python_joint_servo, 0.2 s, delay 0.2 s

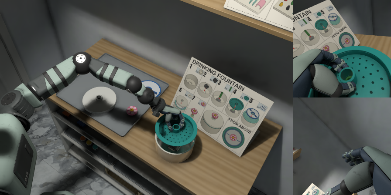R joints 136 123 52 132 9 -2 -11, 445 -335 341, 54 83 16, 83 -55 4, 81, tips 13 -10 103, 18 89 104, 3 90 105, -11 90 102. L joints 106 38 63 76 33 4 -20, 686 196 159, 17 -47 -87, -95 -30 -2, 26, tips 12 -19 104, 20 -57 105, 5 -58 106, -8 -36 47. Torso joints 674. Camera 503 -506 1193, 5 65 -76, 100 -8 0
right.servo_j([2.368, 2.143, 0.901, 2.300, 0.156, -0.037, -0.199])
right.gripper.move(0.081)
right.move_thumb(0.013, -0.010, 0.103)
right.move_index(0.018, 0.089, 0.104)
right.move_middle(0.003, 0.090, 0.105)
right.move_ring(-0.011, 0.090, 0.102)
left.servo_j([1.841, 0.662, 1.095, 1.323, 0.571, 0.070, -0.358])
left.gripper.move(0.026)
left.move_thumb(0.012, -0.019, 0.104)
left.move_index(0.020, -0.057, 0.105)
left.move_middle(0.005, -0.058, 0.106)
left.move_ring(-0.008, -0.036, 0.047)
torso.move(0.674)

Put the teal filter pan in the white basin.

left.servo_j([1.832, 0.661, 1.092, 1.322, 0.559, 0.076, -0.359])
left.gripper.move(0.011)
left.move_thumb(0.013, -0.034, 0.100)
left.move_index(0.019, -0.050, 0.103)
left.move_middle(0.005, -0.049, 0.103)
